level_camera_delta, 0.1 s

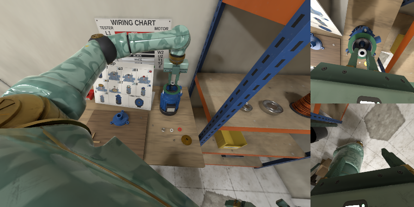R 350 606 -85, 1 100 -1, 73 -1 -68, 110. L 96 357 452, 0 100 -1, 100 0 -7, 24. Base. Head 36 50. Camera 593, 0 77 64, 100 0 0

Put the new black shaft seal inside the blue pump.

L500503499500500500477 B500500500
